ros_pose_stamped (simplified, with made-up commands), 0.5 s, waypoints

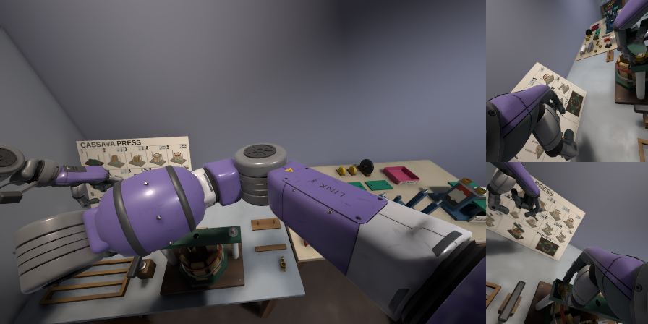R 387 136 201, 1 1 -100, 91 -41 0, 8, tips 5 30 124, 18 61 126, 7 44 72, -10 41 64. L 551 281 202, 0 0 -100, -50 87 0, 21, tips 17 -22 106, 17 -72 108, 6 -44 74, -10 -40 66. Base. Camera 139 -24 606, 73 -22 -65, -29 -96 0
right_pose: {position: {x: 0.3868, y: 0.1356, z: 0.2015}, orientation: {x: -0.839, y: -0.543, z: -0.004, w: 0.000}}
right_gripper: {position: 0.0075}
right_thumb: {thumb_x: 0.0048, thumb_y: 0.0296, thumb_z: 0.1236}
right_index: {index_x: 0.0176, index_y: 0.0606, index_z: 0.1257}
right_middle: {middle_x: 0.0065, middle_y: 0.0436, middle_z: 0.0719}
right_ring: {ring_x: -0.0098, ring_y: 0.0407, ring_z: 0.0643}
left_pose: {position: {x: 0.5512, y: 0.2810, z: 0.2019}, orientation: {x: -0.258, y: 0.966, z: -0.001, w: 0.000}}
left_gripper: {position: 0.0212}
left_thumb: {thumb_x: 0.0170, thumb_y: -0.0218, thumb_z: 0.1060}
left_index: {index_x: 0.0167, index_y: -0.0721, index_z: 0.1075}
left_middle: {middle_x: 0.0062, middle_y: -0.0439, middle_z: 0.0739}
left_ring: {ring_x: -0.0099, ring_y: -0.0402, ring_z: 0.0660}
base: {forward: 0.0000, left: 0.0000, turn_left: 0.000}

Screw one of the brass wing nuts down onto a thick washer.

right_pose: {position: {x: 0.3856, y: 0.1330, z: 0.2007}, orientation: {x: -0.751, y: -0.661, z: -0.001, w: -0.003}}
right_gripper: {position: 0.0121}
right_thumb: {thumb_x: 0.0149, thumb_y: 0.0271, thumb_z: 0.1248}
right_index: {index_x: 0.0161, index_y: 0.0663, index_z: 0.1257}
right_middle: {middle_x: 0.0065, middle_y: 0.0436, middle_z: 0.0736}
right_ring: {ring_x: -0.0098, ring_y: 0.0407, ring_z: 0.0650}
left_pose: {position: {x: 0.5507, y: 0.2799, z: 0.2018}, orientation: {x: -0.258, y: 0.966, z: -0.001, w: 0.000}}
left_gripper: {position: 0.0213}
left_middle: {middle_x: 0.0062, middle_y: -0.0436, middle_z: 0.0730}
left_ring: {ring_x: -0.0099, ring_y: -0.0401, ring_z: 0.0655}
base: {forward: -0.0001, left: -0.0004, turn_left: 0.000}
